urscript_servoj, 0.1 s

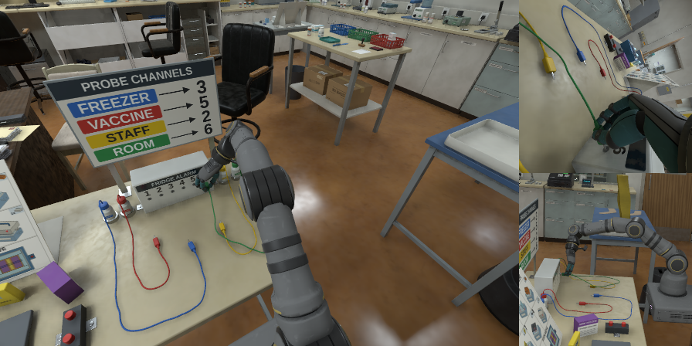R joints 7 48 -9 60 48 79 -132, 596 3 69, 30 5 -95, -17 99 0, 7, tips 14 30 104, 21 50 105, 4 49 106. Torso joints 501. Base. Camera 14 119 622, 67 -35 -66, -47 -88 0
servoj([0.1303, 0.8367, -0.1496, 1.0494, 0.8428, 1.3716, -2.3022])
rq_move(233)
set_thumb([0.014, 0.030, 0.104])
set_index([0.021, 0.050, 0.105])
set_middle([0.004, 0.049, 0.106])
set_torso([0.501])
set_base([0.000, 0.000, 0.0000])

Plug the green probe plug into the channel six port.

servoj([0.1255, 0.8128, -0.1477, 1.0931, 0.8432, 1.3533, -2.3148])
rq_move(255)
set_thumb([0.010, 0.045, 0.098])
set_index([0.019, 0.041, 0.102])
set_middle([0.004, 0.038, 0.100])
set_base([0.000, 0.000, -0.0001])
